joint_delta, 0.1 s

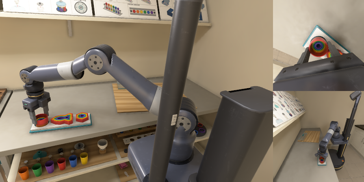R joints -54 66 38 -1 75 6, 439 524 51, 2 1 -100, 75 -66 1, 61. Torso joints 514. Base. Camera -360 388 558, 82 -37 -44, -38 -92 7

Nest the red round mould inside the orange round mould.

R500506498500497500498 B500500500
